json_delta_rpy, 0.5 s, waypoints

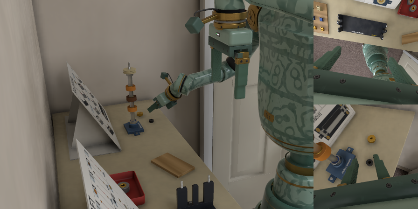R 430 -459 74, 48 -59 -65, -78 -63 0, 36. L 420 278 419, 1 -1 -100, 1 -100 1, 110. Base. Camera 722 959 671, -20 -91 -37, -97 23 -4

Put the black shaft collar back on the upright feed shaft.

{"right": {"position": {"x": 5.7, "y": -10.2, "z": -19.4}, "rotation": {"roll": 0.1, "pitch": 0.1, "yaw": 0.1}}, "left": {"position": {"x": 0.2, "y": 0.0, "z": -0.1}, "rotation": {"roll": 0.4, "pitch": 0.4, "yaw": -0.5}}, "base": {"forward": -0.3, "left": -0.7, "turn_left": 0.0}}
